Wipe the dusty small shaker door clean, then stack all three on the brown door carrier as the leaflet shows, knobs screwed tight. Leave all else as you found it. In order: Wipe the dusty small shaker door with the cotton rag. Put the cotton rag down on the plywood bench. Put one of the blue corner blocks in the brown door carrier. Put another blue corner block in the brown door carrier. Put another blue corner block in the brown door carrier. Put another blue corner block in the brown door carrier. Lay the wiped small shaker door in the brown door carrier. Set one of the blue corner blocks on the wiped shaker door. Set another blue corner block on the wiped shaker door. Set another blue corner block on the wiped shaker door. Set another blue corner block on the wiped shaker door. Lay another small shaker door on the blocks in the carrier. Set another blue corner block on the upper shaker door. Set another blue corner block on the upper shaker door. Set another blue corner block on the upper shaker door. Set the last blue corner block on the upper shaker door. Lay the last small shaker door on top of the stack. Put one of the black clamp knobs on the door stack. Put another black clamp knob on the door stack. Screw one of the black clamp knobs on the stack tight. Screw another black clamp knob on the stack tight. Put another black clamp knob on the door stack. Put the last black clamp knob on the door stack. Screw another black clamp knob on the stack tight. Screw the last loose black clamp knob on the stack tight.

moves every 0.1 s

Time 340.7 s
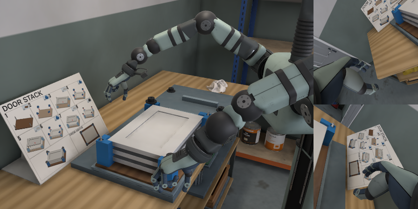C523 R463629559500600500406500466046t512510604i520568605m506569605r492534555e550547568 L515620409500600500600500497046t513490605i520431606m505432605r492466555e601535409

R501500501
R501500502
R500501503 L500499502
R500502503 L500499503
L500500502
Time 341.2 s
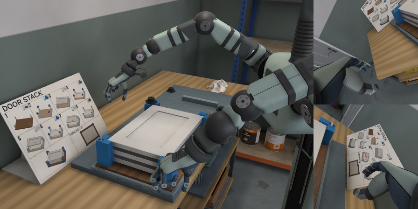C523 R463629560500600501406500466046t512510604i520568605m506569605r492534555e549548569 L515620409500600500600500497046t513490605i520431606m505432605r492466555e601535409

hold
hold
hold
B499497499
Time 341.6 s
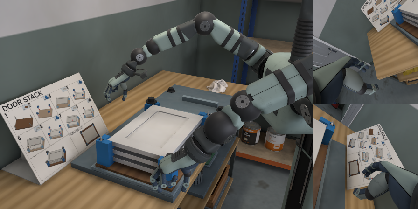C523 R463629560500600500406500466046t512510604i520568605m506569605r492534555e549548569 L514620409500600500600500497046t513490605i520431606m505432605r492466555e601535409

B496491496
B492482493
B489473489
B485464486
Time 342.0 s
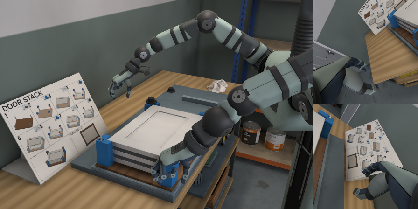C523 R467629573500600501405500468046t512510604i520568605m506569605r492534555e553548578 L515620421500600501600500494046t513490605i520431606m505432605r492466555e601535417

B481456482
B479450480
B477445478
B474441476
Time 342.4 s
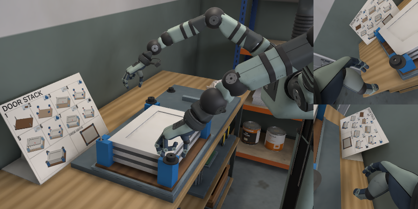C523 R477629602500600501404500473046t512510604i520568605m506569605r492534555e564548604 L517620447500600500599500489046t513490605i520431606m505432605r492466555e603535441

B473439475
B473437474
B473437475
B473438475
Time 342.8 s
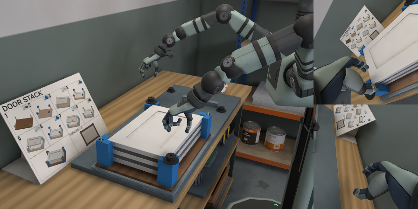C523 R496629647500600500402500482046t512510604i520568605m506569605r492534555e581548637 L523620489500600500598500481046t513490605i520431606m505432605r492466555e607535471

B475442476
B477446478
B479451481
B482458483
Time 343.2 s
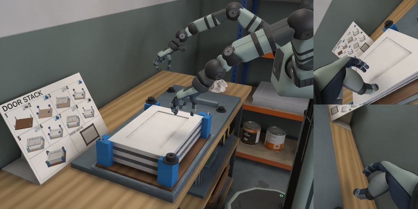C523 R512630676500600500401500487046t512510604i520568605m506569605r492534555e598548665 L529620517500600500597500475046t513490605i520431606m505432605r492466555e613535497

B485465486
B489473489
B492482493
L500500498 B496492496
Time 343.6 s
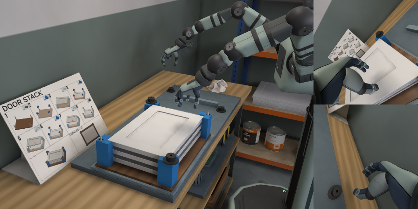C523 R522630693500600500400500491046t512510604i520568605m506569605r492534555e607548678 L533619534500600500596500472046t513490605i520431606m505432605r492466555e616535511

hold
hold
hold
R502499501
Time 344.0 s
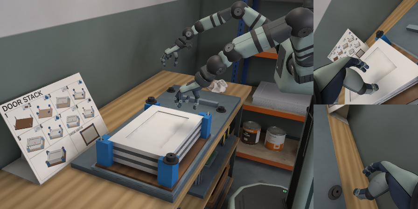C523 R522629692500600501400500491046t512510604i520568605m506569605r492534555e607548679 L533620533500600500596500471046t513490605i520431606m505432605r492466555e616535511

hold
hold
hold
hold
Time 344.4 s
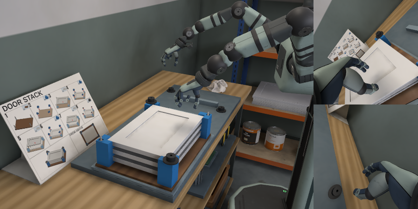C523 R522629693500600500400500491046t512510604i520568605m506569605r492534555e608548679 L533620534500600500596500471046t513490605i520431606m505432605r492466555e616535511

R504514500
R507529501
R510542502
R510546502
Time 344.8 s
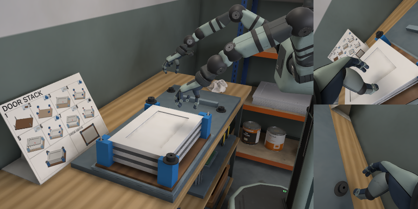C523 R525643693500600500400500491046t512510604i520568605m506569605r492534555e605553680 L533620534500600500596500471046t513490605i520431606m505432605r492466555e616535511

R508540501
R505529500
R503515500500501501500
R502504500
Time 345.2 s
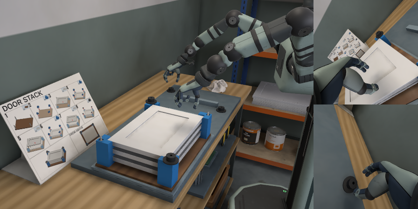C523 R526654693500600500400500492046t512510604i520568605m506569605r492534555e603559681 L533620534500600500596500471046t513490605i520431606m505432605r492466555e616535511

hold
hold
hold
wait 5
R501512500
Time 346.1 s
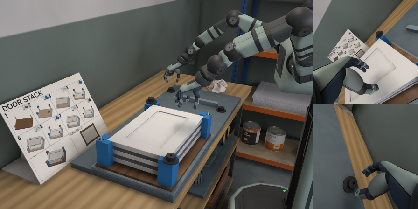C523 R526654693500600500400500492046t512510604i520568605m506569605r492534555e603559681 L533620534500600500596500471046t513490605i520431606m505432605r492466555e616535511

R500524499
R500527500
R501522501
R502513501
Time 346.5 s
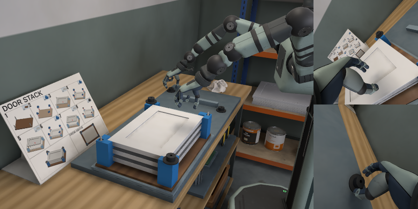C523 R526664693500600500400500492046t512510604i520568605m506569605r492534555e600567681 L533620534500600500596500471046t513490605i520431606m505432605r492466555e616535511

hold
hold
Rt500502500i500498500m500499500
R501499500t500506500i500495500m500495500
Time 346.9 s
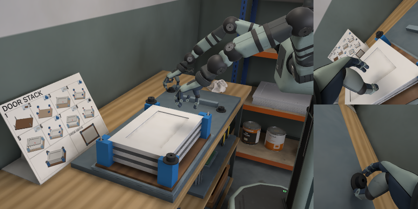C523 R526665693500600500400500492045t512510604i520568605m506569605r492534555e600568682 L533620534500600500596500471046t513490605i520431606m505432605r492466555e616535511

Rt500509500i500491500m500492500
Rt500510500i500490500m500490500
Rt500502500i500499500m499500500
Rt501509498i500497499m499497499r500500499
